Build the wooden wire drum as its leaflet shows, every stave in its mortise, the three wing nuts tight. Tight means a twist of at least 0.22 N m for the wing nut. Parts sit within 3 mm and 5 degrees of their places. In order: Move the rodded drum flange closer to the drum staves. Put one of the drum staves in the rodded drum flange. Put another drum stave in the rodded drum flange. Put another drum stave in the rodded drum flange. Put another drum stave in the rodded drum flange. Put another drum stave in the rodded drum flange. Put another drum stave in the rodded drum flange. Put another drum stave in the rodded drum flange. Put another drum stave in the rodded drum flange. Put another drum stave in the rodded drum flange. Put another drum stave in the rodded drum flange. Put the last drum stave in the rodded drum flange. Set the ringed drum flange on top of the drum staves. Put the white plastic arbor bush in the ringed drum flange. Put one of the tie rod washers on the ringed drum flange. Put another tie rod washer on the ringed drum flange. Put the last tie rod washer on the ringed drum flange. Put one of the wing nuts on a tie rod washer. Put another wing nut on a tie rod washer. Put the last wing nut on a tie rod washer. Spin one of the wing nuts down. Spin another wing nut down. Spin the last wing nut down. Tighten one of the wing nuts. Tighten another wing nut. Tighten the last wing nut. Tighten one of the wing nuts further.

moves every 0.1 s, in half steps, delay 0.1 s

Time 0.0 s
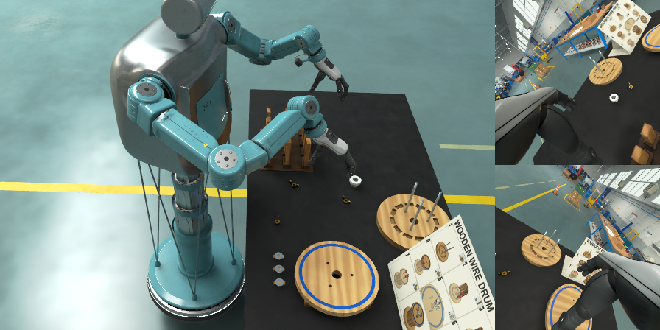C544 R569745501500600500593500462096t515488623i521606624m504606625e492709461 L580753607500600500407500537096t515512623i521394624m504394625e520745664

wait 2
R500498500
Re503504499 L500498500e507506500
Re503510499 Le513510498
Re506512499 Le515514498
Re506512499 Le515514498
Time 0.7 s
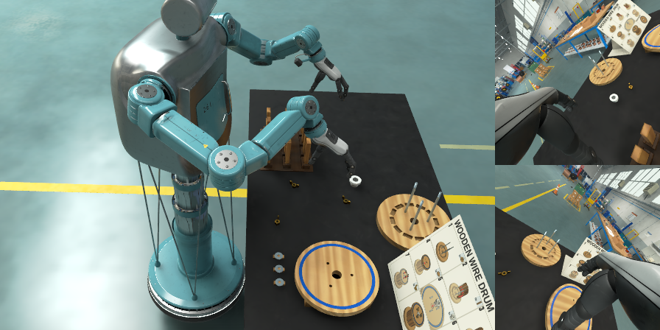C544 R568745501500600500593500462096t515488623i521606624m504606625e493710461 L580753607500600500407500538096t515512623i521394624m504394625e521746663

Re506514499 Le518518497
Re508516498 Le522518495
R500498500e508518498 Le525520494
R500498500e510520499 L500498500e526522495
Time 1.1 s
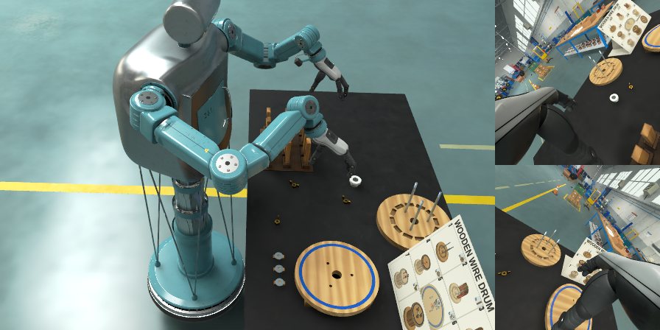C544 R569744501500600500593500462096t515488623i521606624m504606625e494713461 L580753607500600500407500537096t515512623i521394624m504394625e525749663

Re510520499 Le529522495
Re510520499 Le530522493
Re512520500 Le531522491
Re512522500 Le531522491
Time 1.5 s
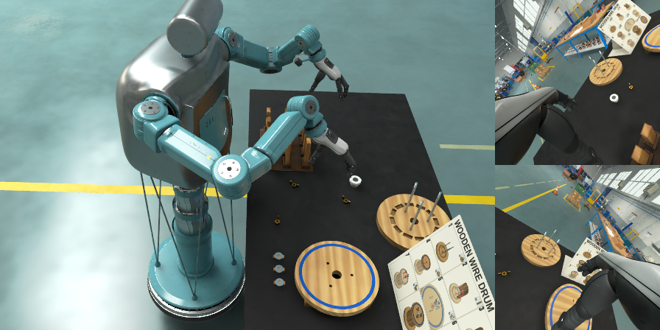C544 R569744501500600500593500463096t515488623i521606624m504606625e496718460 L580753607500600500407500537096t515512623i521394624m504394625e532755661

Re512522500 Le531520491
Re512520500 Le531520491
Re512520500 Le530516493
Re513520501 Le528508501
